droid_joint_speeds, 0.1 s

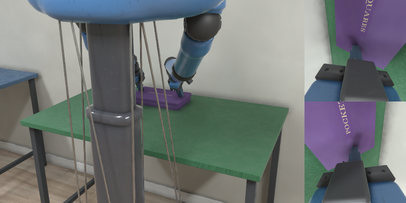R joints -34 46 41 -18 -64 -51, 686 116 62, 48 -1 -87, 87 -1 48, 0. L joints 17 29 71 9 -73 -108, 691 369 62, 48 0 -88, -88 1 -48, 0. Torso joints 669. Base. Camera -955 -587 667, 83 44 -34, 47 -88 -2

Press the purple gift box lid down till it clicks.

[-0.06, -0.41, 1.19, 0.03, -0.70, -0.16, 0.84, 0.05, -0.10, 0.61, 0.00, -0.54, 0.04, 0.84, 0.002, 0.000, 0.000, 0.00]
